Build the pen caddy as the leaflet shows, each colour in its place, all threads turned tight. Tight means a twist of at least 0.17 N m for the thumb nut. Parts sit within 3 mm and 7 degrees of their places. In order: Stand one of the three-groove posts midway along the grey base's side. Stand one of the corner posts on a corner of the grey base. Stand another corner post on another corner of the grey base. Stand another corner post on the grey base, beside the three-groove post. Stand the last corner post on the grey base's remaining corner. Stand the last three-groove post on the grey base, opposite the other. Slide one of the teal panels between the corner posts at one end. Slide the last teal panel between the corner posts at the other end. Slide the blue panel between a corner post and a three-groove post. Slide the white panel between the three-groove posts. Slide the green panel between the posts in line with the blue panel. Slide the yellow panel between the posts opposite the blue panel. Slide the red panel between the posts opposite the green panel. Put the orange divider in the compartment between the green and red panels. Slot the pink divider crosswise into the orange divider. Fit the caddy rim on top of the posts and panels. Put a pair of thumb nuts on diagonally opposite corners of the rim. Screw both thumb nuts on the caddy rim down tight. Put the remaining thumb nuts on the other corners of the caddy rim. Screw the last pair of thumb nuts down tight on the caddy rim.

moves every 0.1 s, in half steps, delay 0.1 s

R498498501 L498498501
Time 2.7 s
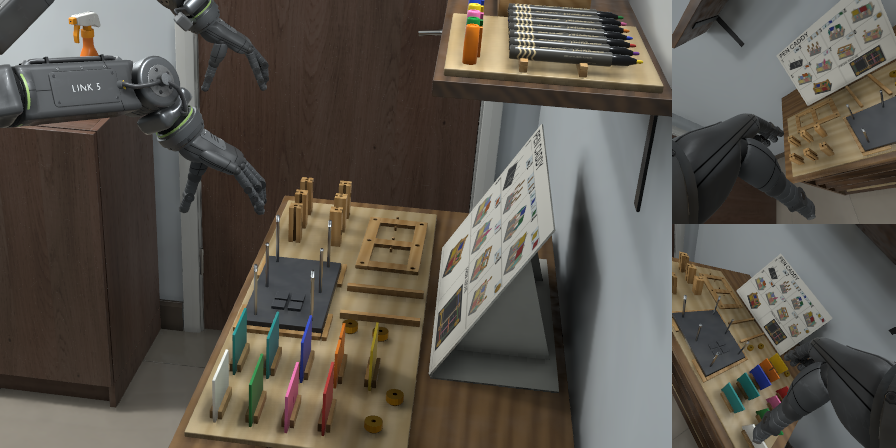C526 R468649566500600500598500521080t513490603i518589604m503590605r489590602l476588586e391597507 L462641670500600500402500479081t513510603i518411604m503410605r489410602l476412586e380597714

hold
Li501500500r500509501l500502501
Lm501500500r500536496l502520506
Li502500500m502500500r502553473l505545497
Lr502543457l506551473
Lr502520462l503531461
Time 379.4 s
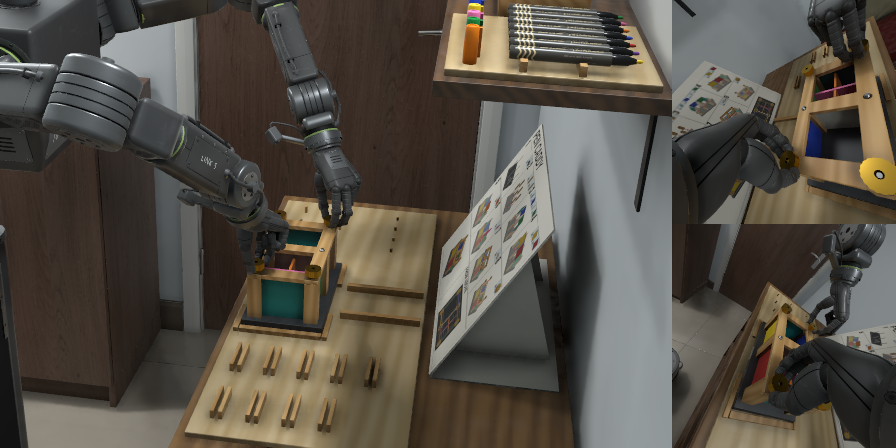C526 R478688595500600498549501587018t512524604i520556605m505555605r492534548l482535543e435599526 L506688637500600501448499586018t513476604i520445605m506446605r491466548l482466543e465604713

R497498503500594500500t503516495m500493497 L500500500500588500500t499486496r500499499l500499500
R501496502501618497500t505516495m500491497r500501499 L498498501498608501500
R504496500500638496500m500490496 L496498502496626502500
R504496500502644495500t504511497i499496499m500492498e547562540 L496498502495632502500t498490497i499506498m500503498r500499500
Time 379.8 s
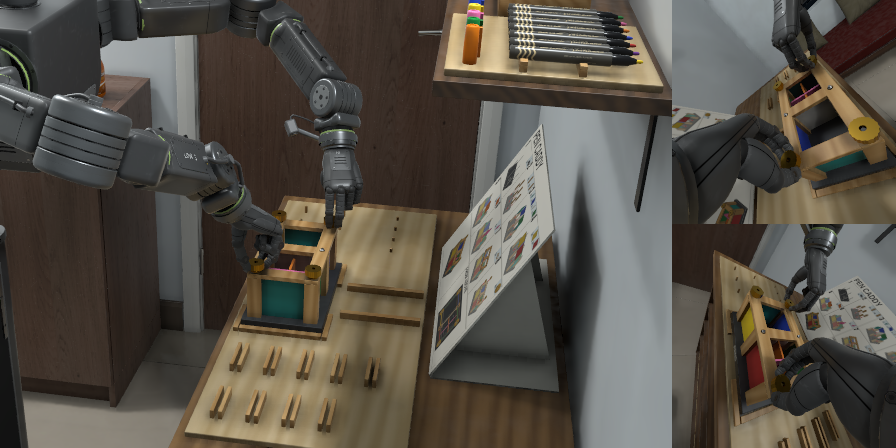C526 R477688596497600499581503559018t510526604i520555604m505557605r491535547l482535543e432610521 L507688637500600503486497599018t515477604i520446605m506447604r491465547l482465543e465618716

R503496501500628496500t500503499i500498499m500498499e563518561 L496498502495620502500t499498499i500502499m500501499r500500501
R500496500500596496500t498500500i499500500m500501500r500499501e557490562 L496498502496590502500t500501500i499500500m500501500r500501500
R500494500498538496500t498499500i500501500m500502500 L496498500498534501500t500502500i500499500m500499500r500501500
R499496498497480499500t500499499i500502500m500503500 L496498500501478502500t500503500i500499500
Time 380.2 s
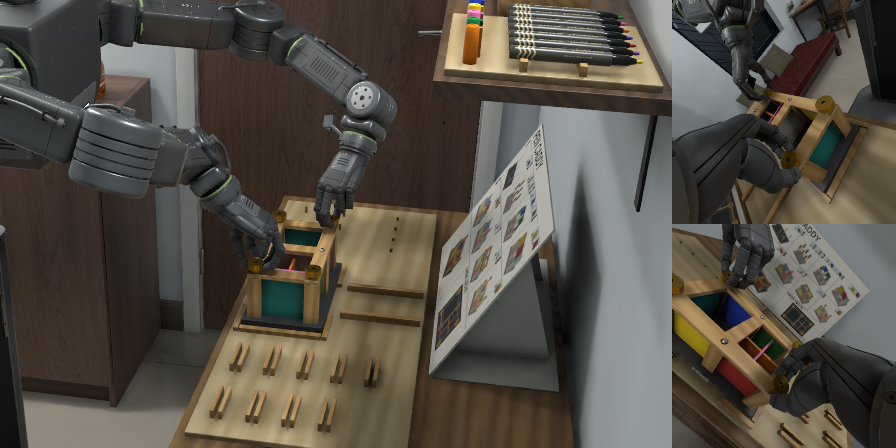C526 R477688596499600501599501488021t509523604i520555604m505557605r492535547l482535543e440615528 L507688637500600500554500584021t515478604i520443605m506445605r492465548l482465543e468626705

R497494499498420501500t500499499i500503500m500504500e462472460 L496496502500424500500t500503500i500498500m500498500e484484558
R497494499498382501500t500498499i500503500m500504500 L496494502500390500500t500504500i500496500m500495500r500500501l500501501
R497496499500366500500t500498500i500501500m500502500e448462453 L496494502500376500500t499503500m500494500r500500503l500502504
R497496499502366499500t500497500l500500501 L496496500498376501500t498502501l500501503
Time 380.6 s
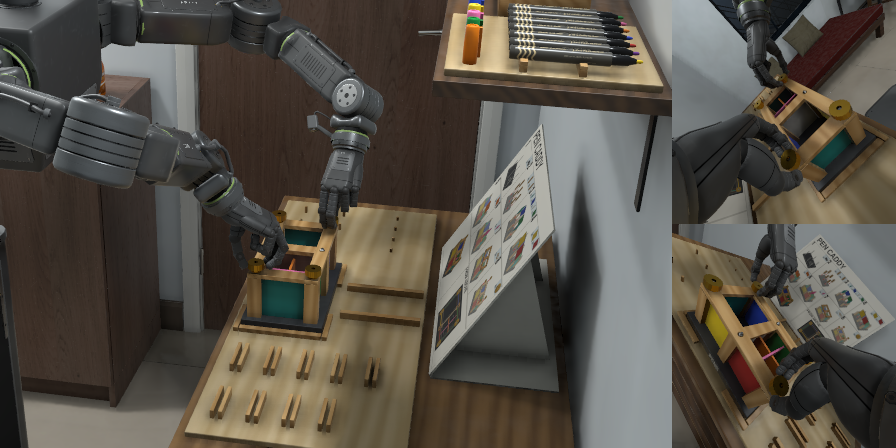C526 R477687596498600499595502530027t510521604i520559604m505561605r492535548l482535543e436611525 L507687637500600502516498599028t515481604i520440605m506441605r492466548l482465544e467624711

R500496500504388498500t502497501i500501501r500500502l500498502 L496496500496394500500i500499500r500500505l501502503
R503494501505414498500i500502501r500499505l501497503 L495496498496420500500l501501503
R504494500503438497500r500500504l500499503e528408562 L495496498496440500500m500500501r500500504
R507494497502450495500t501500500i500501500r500500502l500500503 L496496500497452499500r500500502
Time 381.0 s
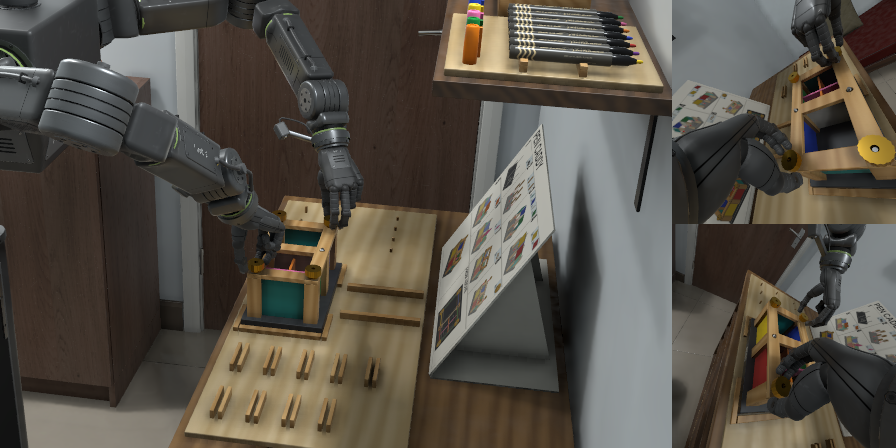C526 R476687596498600499560502580031t511517604i520560605m505562605r492534551l482533545e434600524 L507687637500600501460499592032t513483605i520439605m506438605r492466553l482468548e464614717

R505494498500454496500t501500500i500501500r500500502l500500502e500522491 L496496500498454501500l500500501
R502498499501454497500r500499502 L497498499498456501500r500500501l500500501
R496498500501442502500r500500502l500500501 L497500497500446500500
R496500500501412502500r500500502l500500501e500602476 L497500499500418500500
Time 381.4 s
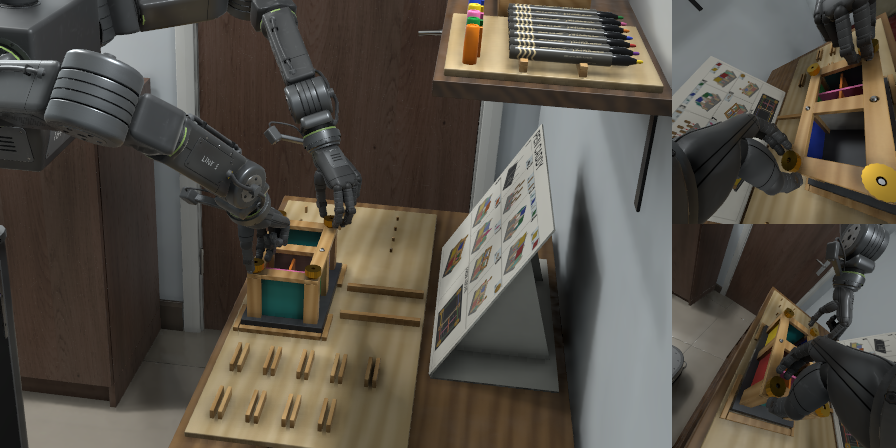C526 R478687596500600499537501593031t512517604i520561605m505562605r492533554l482533548e435599526 L506687637499600500438499578032t513483605i520439605m506438606r492466555l482468550e464609716

R496498500501380502500l500500501 L500498500500388500500
R496498502503358501500l501500501e546580538 L502498499498368496500e523538450
R497498503505354502500t500504500i500496500m500496500l501500501 L502498499498364496500t500495500i500504500m500505500e531526427
R497500503505374502500t500505500i500495500m500495500 L500498500500382496500t500494500i500505500m500506500e529512423
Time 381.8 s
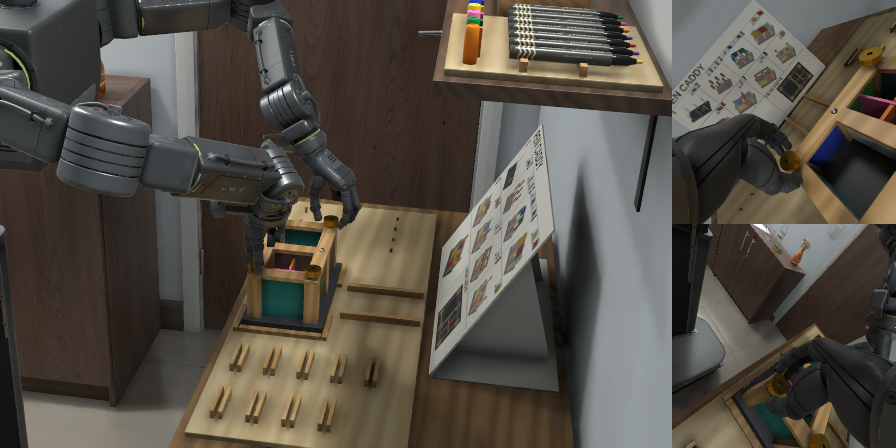C526 R478687596500600497473502596031t512517604i520561605m505562605r492534555l482533549e437614525 L506687637498600500404498529031t513483605i520439605m506438606r492466555l482467550e466614714

R496500502504410500500i500495500m500495500 L498498501500416496500t500494500i500505500m500506500
R496500502502470499500t500504500i500496500m500495500 L496500500501472497500t500498499i500501500m500501499
R496500502499530498500t501503499i500498499m500499499e488496483 L496500500502528499500t501493498i499502499m500502498r500500499l500500499
R497500499497586499500t501510497i499496498m500497498r500500498l500500499 L498500501502580499500t502487496i499504498m499504497r500500497l501500498
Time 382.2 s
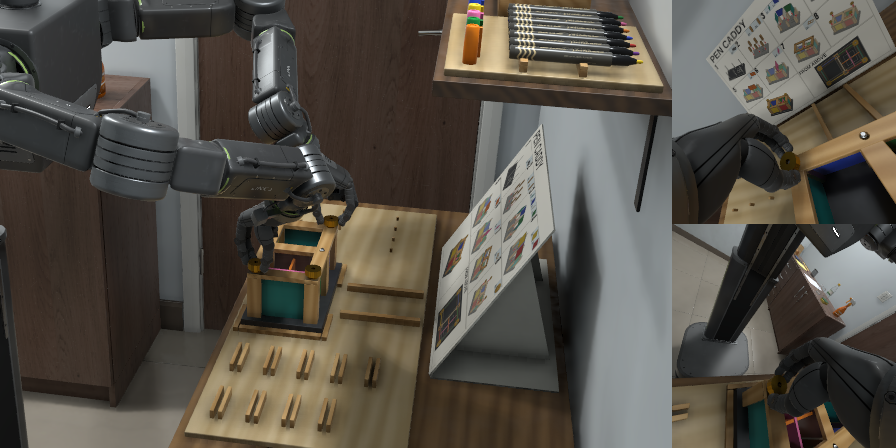C526 R478687596500600500435500576021t512521605i520556606m505555605r492534555l482533550e444619533 L507687637500600499401500490022t512479605i520444605m506444605r492466555l482467550e469616705

R497500499498622501500t502517495i499493498m500494497l500500498e448470438 L498500501500614500500t502482495i499507498m499507498e475476562
R498500501500640500500i499492498r500500497 L498498501500632500500l501499498
R498498501502640499500m500493498l501500498e458422464 L499498503498630501500t500484495r500500498l501500498
R497496503504612498500t503515496i498492498r500500498l501500498 L501498502497604499500i499507498m500507497r500500498l500500498
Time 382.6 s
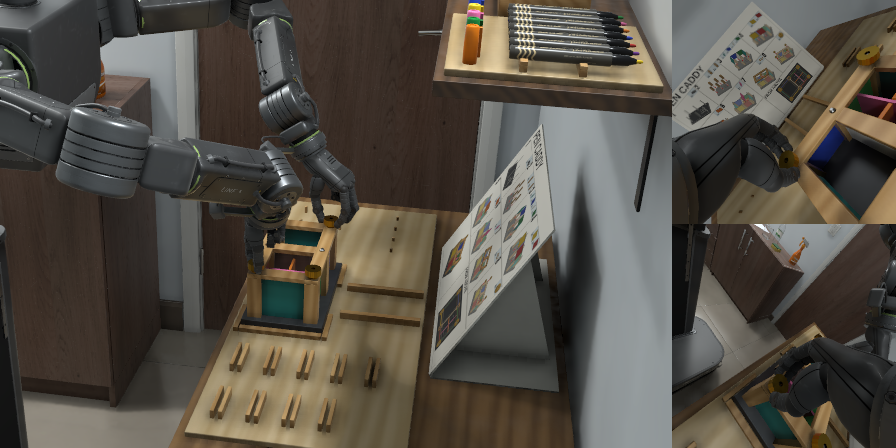C526 R478688596500600497495503600018t512524604i520555605m506555604r492534553l482533548e437614525 L506688637499600501412498548018t514476604i520445605m505445605r492466553l483467547e466613713

R497496503505578498500i498492498r500500498 L503496501497574497500r500500498l500500498
R499498503504554500500t503516495m499494498r500500498l500500498 L503496501497552497500r500500498l500500498
R498498501503546501500e519414553 L500496500497542499500
R496498502501542502500r500500498l500500498 L500498500498538501500r500500498l500499498
